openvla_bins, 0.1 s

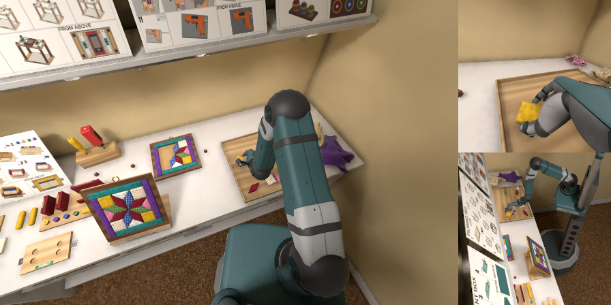R 65 38 963, -49 28 83, 43 -75 51, 28, tips 15 16 124, 15 75 125, 6 44 66. Base. Head 9 56. Camera 864, 0 -56 -83

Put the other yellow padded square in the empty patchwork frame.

115 122 124 128 124 123 36 128 128 128 128 128 128 128 128 128 128 128 128 128 128
